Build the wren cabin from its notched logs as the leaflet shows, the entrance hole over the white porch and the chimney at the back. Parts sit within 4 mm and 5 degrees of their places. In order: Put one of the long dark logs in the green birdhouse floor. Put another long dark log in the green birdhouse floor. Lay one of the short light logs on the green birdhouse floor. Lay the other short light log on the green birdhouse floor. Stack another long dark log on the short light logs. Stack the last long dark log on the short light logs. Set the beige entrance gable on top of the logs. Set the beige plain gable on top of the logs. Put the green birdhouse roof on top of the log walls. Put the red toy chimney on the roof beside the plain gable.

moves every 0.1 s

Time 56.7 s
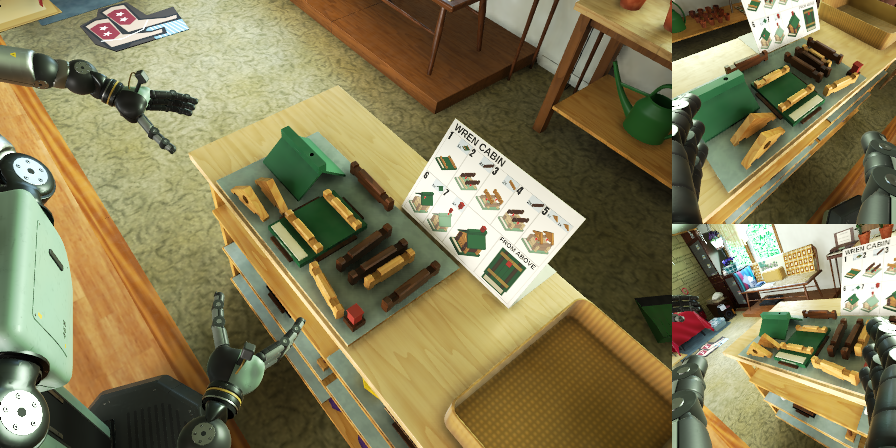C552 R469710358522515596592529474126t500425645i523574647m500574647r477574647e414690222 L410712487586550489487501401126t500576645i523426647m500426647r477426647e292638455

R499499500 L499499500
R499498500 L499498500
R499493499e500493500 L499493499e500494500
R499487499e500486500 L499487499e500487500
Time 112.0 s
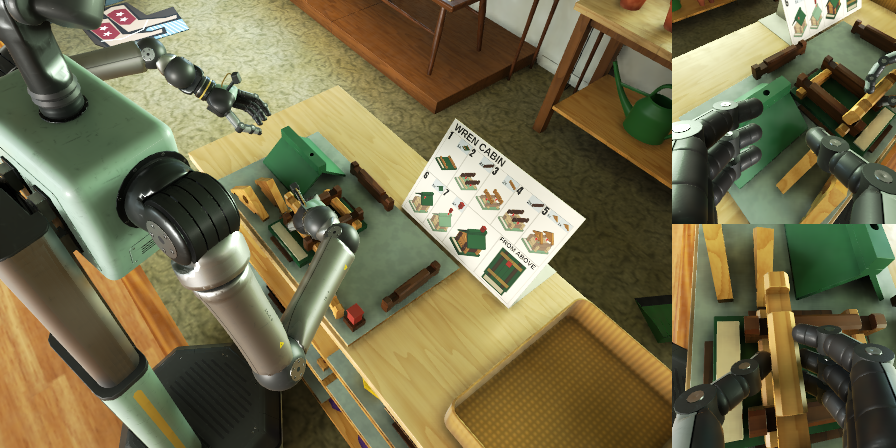C552 R483769462479571567580473553016t500483644i523516645m500517646r477516646e478730344 L452736517580559489486499401036t500528645i523474647m500474647r477474647e322697503

R496506496506499497500
R499511498
R500509499
Rt500519492r500488496
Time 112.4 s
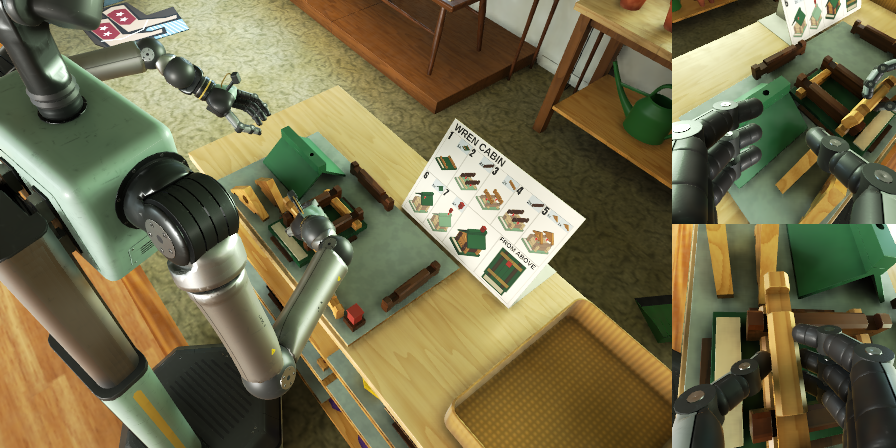C552 R482772462480568570579470553016t500483644i523516645m500517646r477516646e474730341 L451736517580559489486500401036t500528645i523474647m500474647r477474647e322697503

hold
hold
hold
hold
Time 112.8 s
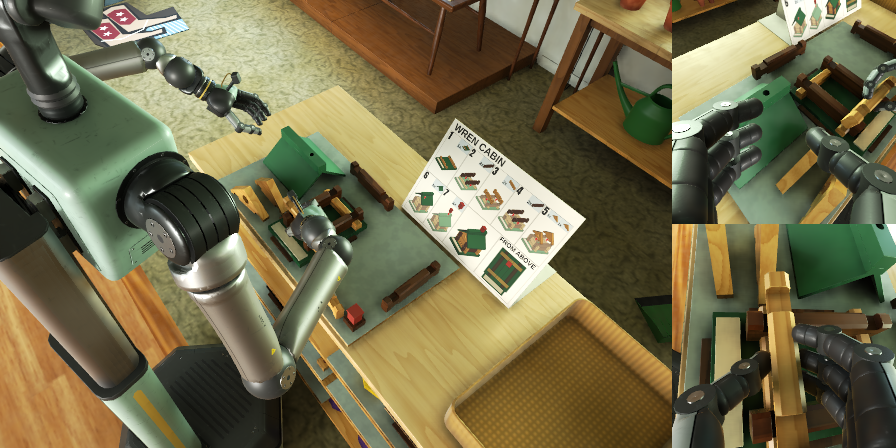C552 R482772462480568570579470553016t500483644i523516645m500517646r477515646e473730340 L451736517580559489486500401036t500528645i523474647m500474647r477474647e322697503

R500500499
R500501499499500500500
R500502499
R500503499
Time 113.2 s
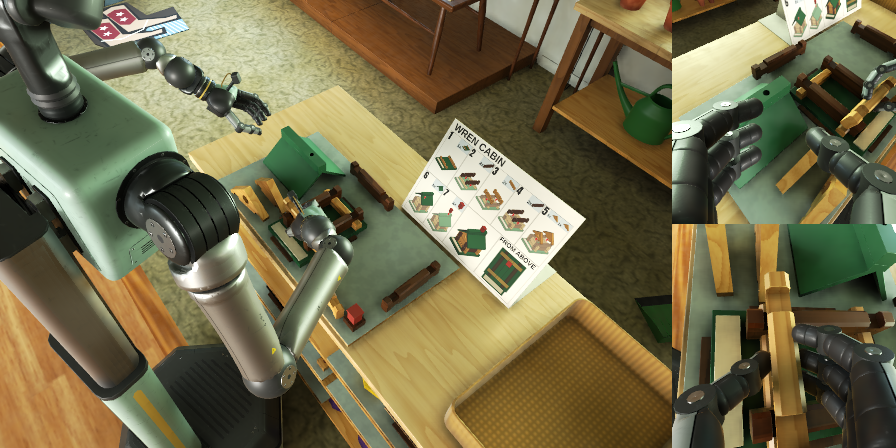C552 R482773462480569569579470553016t500483644i523516645m500517646r477515646e474730341 L451736517580559489486500401036t500528645i523474647m500474647r477474647e322697503

R499502498
R497500497
R497500498499499502500
R499500499497499505500
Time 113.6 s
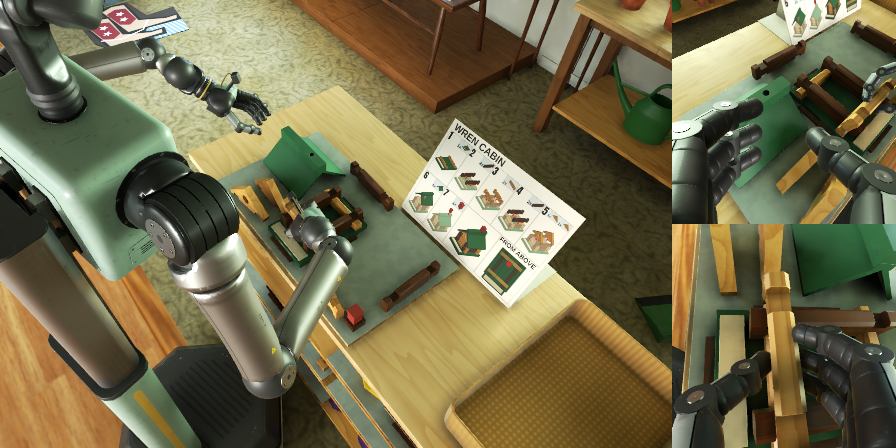C552 R481773461478569568580472554016t500483644i523516645m500517646r477516646e474730341 L451736517580559489486500401036t500528645i523474647m500474647r477474647e322697503

R502501500495500507500
R503502500494500508500
R502502500495500507500
R501501500497500505500
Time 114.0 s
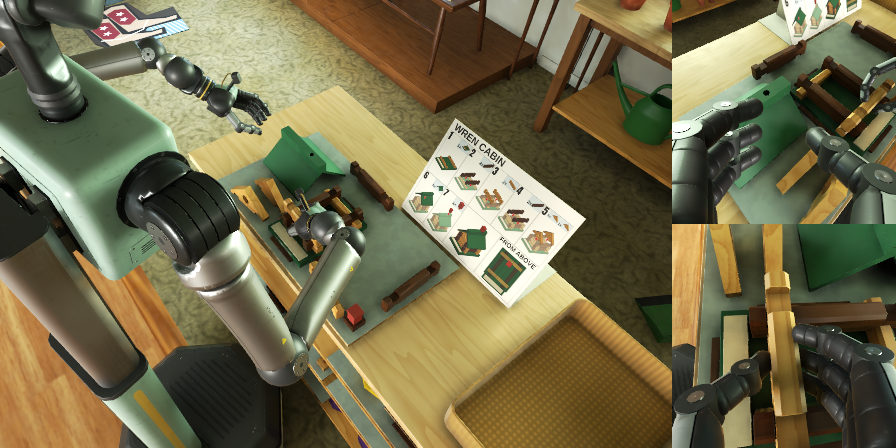C552 R482775462470572563582485555016t500483644i523516645m500517646r477515646e479730346 L452736517580559489486499401036t500528645i523474647m500474647r477474647e322697503

R500501499498500503500
hold
R500500499
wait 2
R500500499t500510497i500496499m500493498r500494498
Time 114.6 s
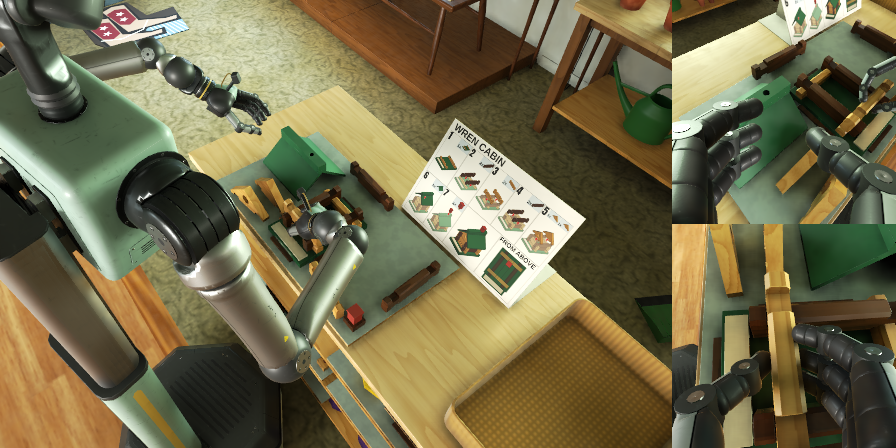C552 R482775462469572562582487556016t500483644i523516645m500517646r477515646e480730348 L451736517580559489486500401036t500528645i523474647m500474647r477474647e322697503

R501501499t500499500i500499500m500499500r500499500
Ri500501500m500501500r500501500
R500500499
Rt500500499i500502500m500501500r500501500
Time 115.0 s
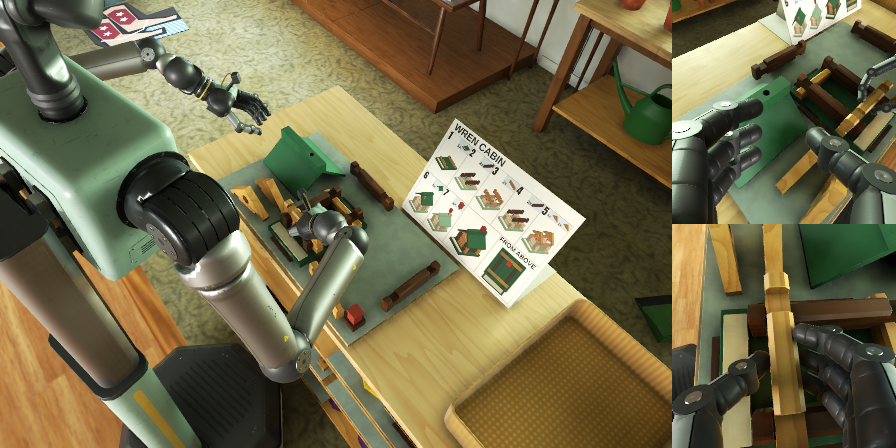C552 R483775462469572562582487556020t500480645i523516646m500518647r477517646e480730348 L451736517580559489486500401036t500528645i523474647m500474647r477474647e322697503

R500499499m500501500r500501500
R500496499t500496500i500505500m500505500r500505500
R500493499t500490500i500509500m500509499r500509500
R500486499t500487501i500511501m500511500r500512501
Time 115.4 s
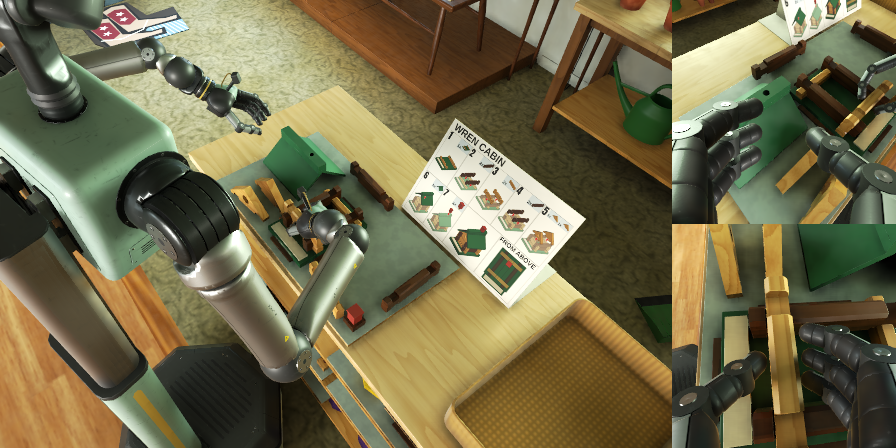C552 R483774462469572562582487556032t500475644i523523646m500524646r477523646e481730348 L451736517580559489486500401036t500528645i523474647m500474647r477474647e322697503

R500479498t500491501i500509501e514494500
R502473493e526486492
R504471486499501500500r500502500e531480483
R508477472499503501500e522480472
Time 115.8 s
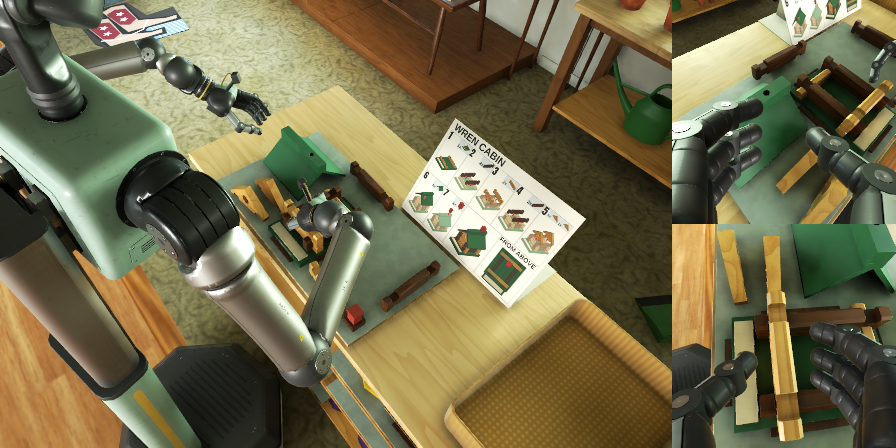C552 R484762458471573562583487554044t500468645i523530647m500530647r477530647e490724344 L451736517580559489486499401036t500528645i523474647m500474647r477474647e322696503

R513487460499504502500
R515495454499505502500
R515500453498505501500
R515504453498505501500
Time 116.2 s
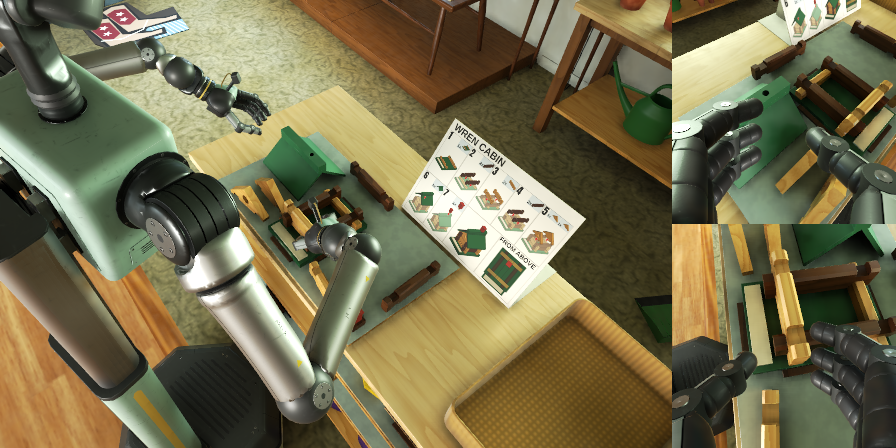C552 R490761441473574562587490549044t500468645i523530647m500530647r477530647e491716326 L451736517580559489486500401036t500528645i523474647m500474647r477474647e322697503

R515505454498505501500
R514507458498505501500
R513510462499504501500
R510516469499503501500
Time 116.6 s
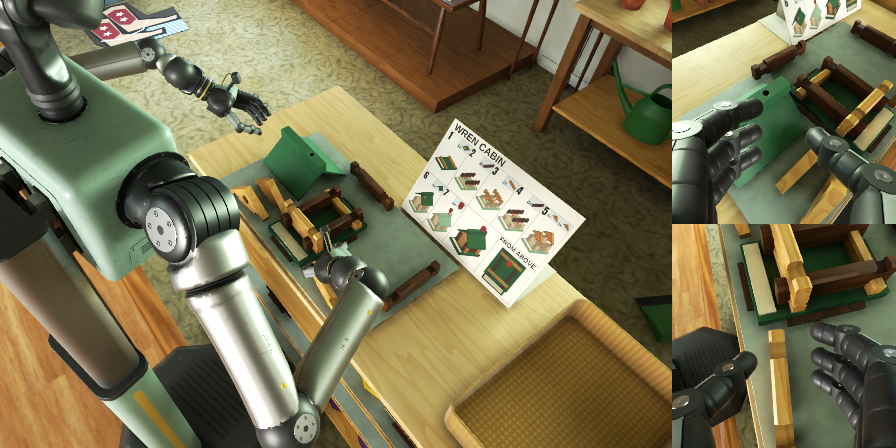C552 R497765421476575562590493543044t500468645i523530647m500530647r477530647e485708310 L452736517580559489486500401036t500528645i523474647m500474647r477474647e322697503

R507519478499502501500
R504519487499502500500
R501517494
R499510497
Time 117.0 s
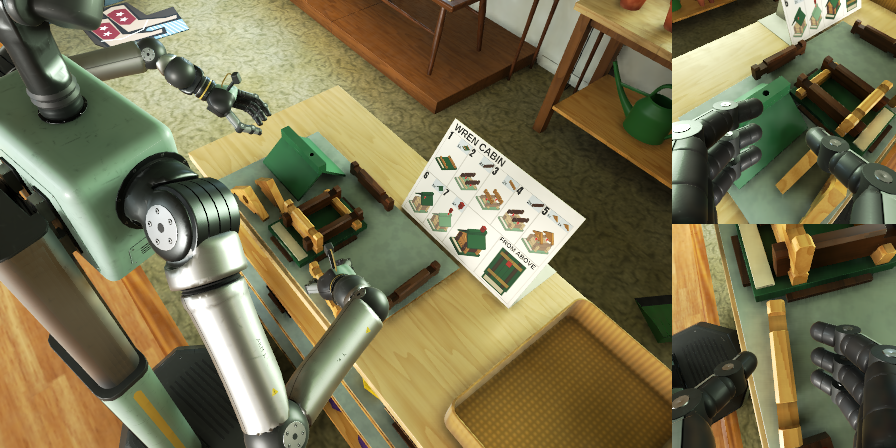C552 R499773416477575562591494541044t500468645i523530647m500530647r477530647e481708307 L452736517580559489486500401036t500528645i523474647m500474647r477474647e322697503

hold
hold
hold
R499509501t500504500i500496500m500496500r500496500
R499518502500500501500t500508500i500493500m500493500r500492500
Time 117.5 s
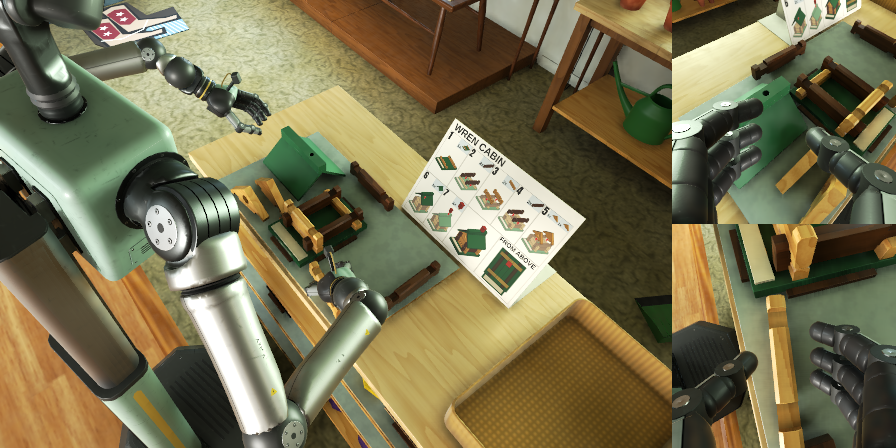C552 R499774416477575562591494541043t500469645i523529647m500530647r477529647e480708308 L452736517580559489486500401036t500528645i523474647m500474647r477474647e322697503

R499522501t500511500i500490500m500490500r500489500
R500521500t500512500i500489500m500489500r500489500
R499518499t500506500i500495500m500495500r500494500
R499514499t500506500i500495500m500494500r500494500
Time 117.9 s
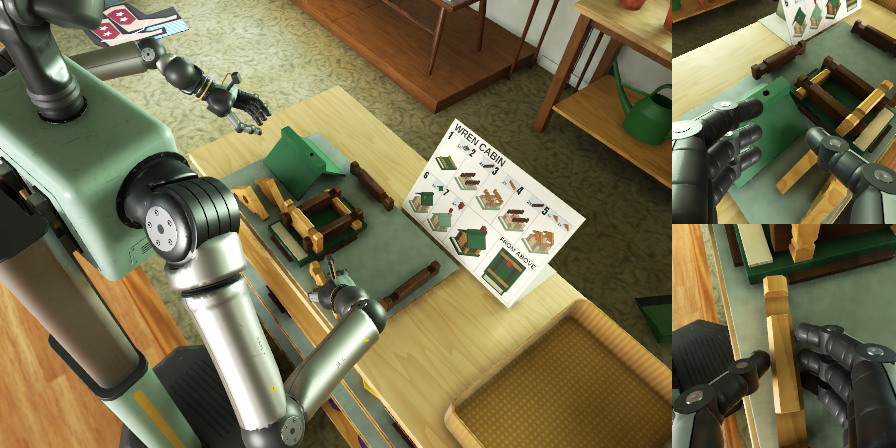C552 R499784417477575562591495541021t500480645i523518647m500519647r477518647e479711311 L452736517580559489486500401036t500528645i523474647m500474647r477474647e322697503

Rt500505498i500497499m500497499r500497499
R499502499t500513495i500493498m500493498r500492497
Rt500521490i500490496m500490496r500488495
Rm500490496
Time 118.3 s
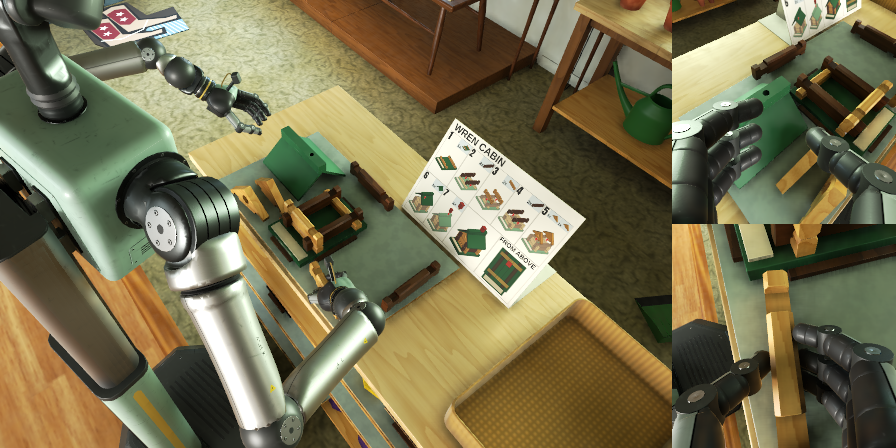C552 R499785417477575562591495541017t500482644i523516646m500517646r477516647e479712311 L451736517580559489486500401036t500528645i523474647m500474647r477474647e322697503

R500498499i500490496m500489496
R500489499t500520491r500488495
R500477500t500521491i500489497m500488496r500487496
R500467500i500490497r500487496
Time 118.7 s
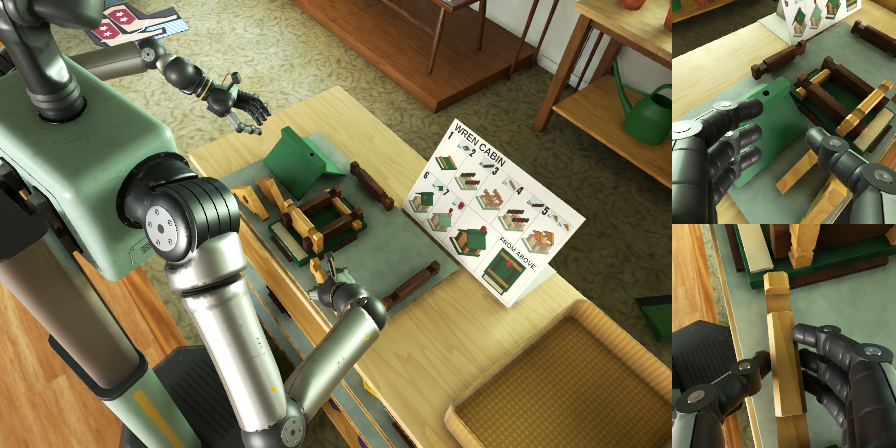C552 R499779417477575562591495541016t500483644i523515646m500517646r477516647e479711310 L452736517580559489486500401036t500528645i523474647m500474647r477474647e322697503

R500459500e508490494
R500455503500499500500
R501453509500499499500
R503466525501498498500t500519492i500491497r500488496
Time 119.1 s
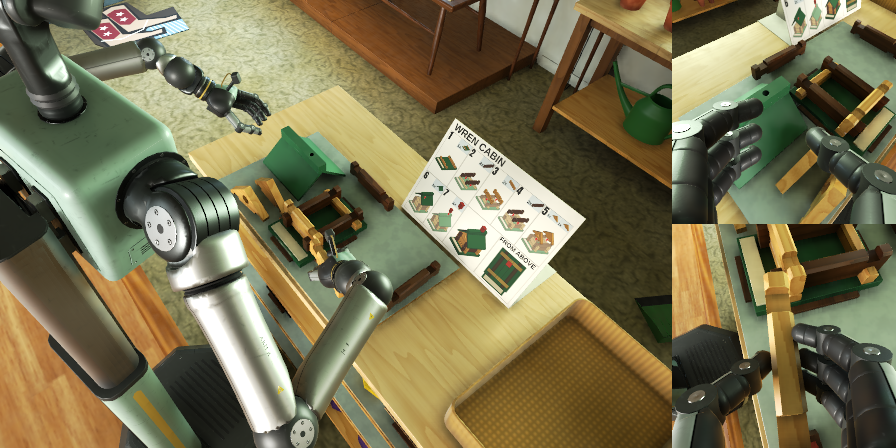C552 R500760420477575562591493541016t500483644i523515646m500517647r477516647e485706308 L451736517580559489486500401036t500528645i523474647m500474647r477474647e322697503

R506480541502497497500
R509493550502496497500
R509500551502496497500t500518492m500489496
R508503551503496497500i500492497r500489496
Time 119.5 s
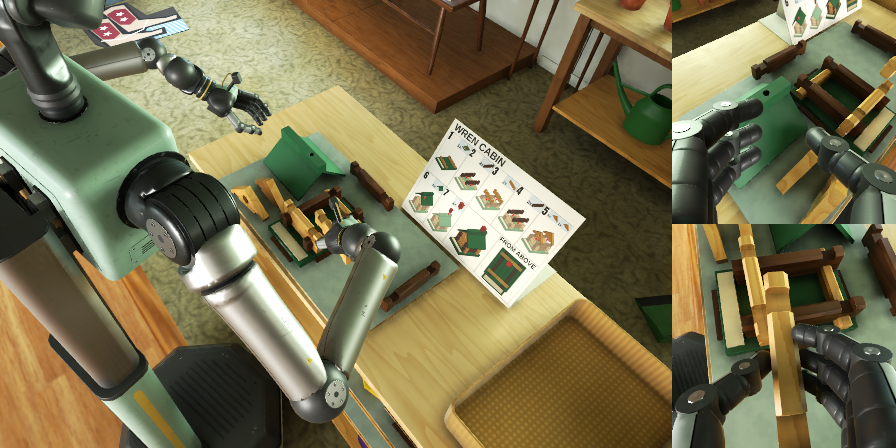C552 R503758442477575562588488546016t500483644i523515646m500517647r477516647e497712325 L452736517580559489486499401036t500528645i523474647m500474647r477474647e322697503

R507503550503496497500t500517493
R507503550502496496500
R507503550502497496500
R507504549503497497500
